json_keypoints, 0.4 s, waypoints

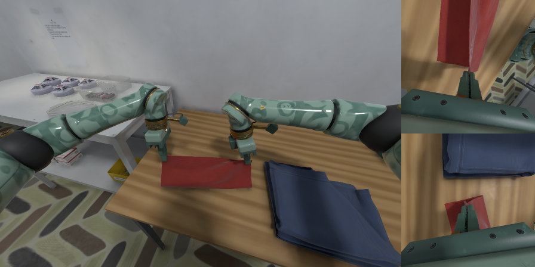R 513 -168 880, -9 -31 -95, -100 3 9, 2. L 521 133 886, -23 -5 -97, -97 3 23, 2. Base. Head 0 40. Camera 204 0 1264, 77 0 -64, 0 -100 0
{"right": {"points": [524.4, -130.4, 993.4, 524.6, -167.8, 878.8, 502.3, -167.2, 880.8]}, "left": {"points": [547.9, 138.6, 1003.2, 510.0, 133.1, 888.9, 531.3, 132.3, 884.0]}, "base": [0.0, 0.0, 0.000], "head": [0.001, 0.698]}

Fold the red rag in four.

{"right": {"points": [553.4, -132.2, 969.8, 553.3, -169.7, 855.2, 530.3, -169.1, 857.3]}, "left": {"points": [588.5, 138.0, 974.7, 538.9, 133.7, 865.1, 558.0, 132.8, 858.4]}}
